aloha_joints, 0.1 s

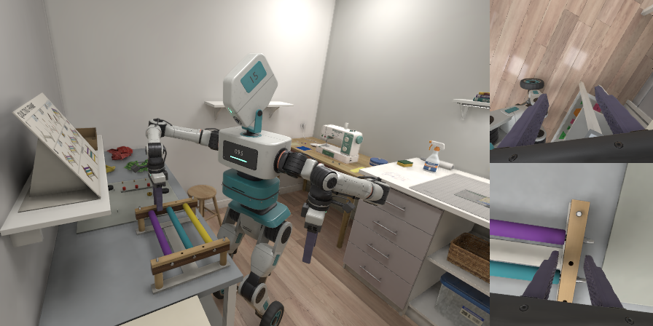R joints 105 47 -102 108 -81 86 80, 440 -206 120, 0 0 -100, -35 -94 0, 44. L joints 123 97 -103 120 -83 109 -50, 301 451 173, 0 0 -100, 97 26 0, 80. Torso joints 321. Base. Camera 965 675 709, -74 -58 -35, -63 77 7
[2.153, 1.697, -1.801, 2.099, -1.451, 1.907, -0.881, 0.63, 1.826, 0.813, -1.787, 1.877, -1.414, 1.494, 1.393, 0.35, 0.321, 0.000, 0.000, 0.000]

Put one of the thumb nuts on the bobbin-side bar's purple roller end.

[2.151, 1.700, -1.803, 2.102, -1.454, 1.903, -0.882, 0.63, 1.869, 0.827, -1.778, 1.907, -1.417, 1.508, 1.401, 0.35, 0.323, 0.000, 0.000, 0.000]
